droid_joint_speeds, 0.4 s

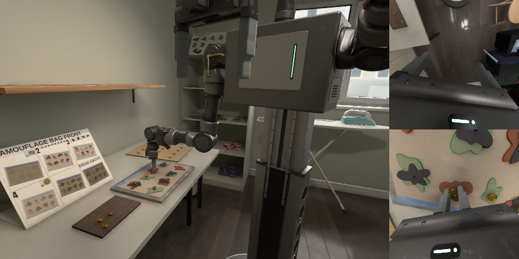R joints 0 2 69 93 12 -95 -42, 177 -600 35, 0 0 -100, 62 78 0, 19. L joints 125 8 -112 84 -78 36 162, 551 98 540, 0 0 -100, 0 100 0, 110. Torso joints 878. Base. Camera 803 311 524, -70 -67 -23, -70 72 2

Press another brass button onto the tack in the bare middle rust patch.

[0.00, 0.01, 0.00, -0.01, 0.00, 0.00, 0.00, 0.73, 0.00, 0.00, 0.00, 0.00, 0.00, 0.00, 0.00, 0.00, 0.001, 0.000, 0.000, 0.000]
